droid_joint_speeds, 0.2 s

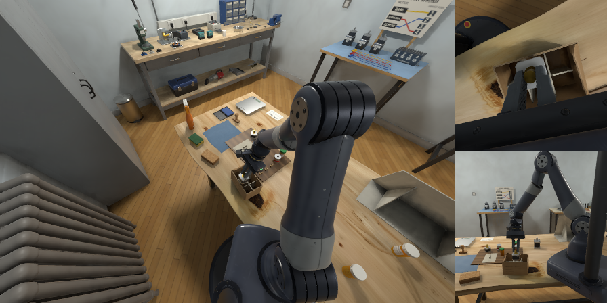R joints -21 39 101 24 50 -130, 384 196 160, -23 24 -94, 72 69 0, 15. Torso joints 572. Base. Camera 12 175 810, 58 17 -79, 28 -96 0

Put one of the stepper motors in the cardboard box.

[-0.01, 0.16, 0.01, 0.06, -0.15, -0.08, 1.00, 0.000, 0.000, 0.000, 0.00]
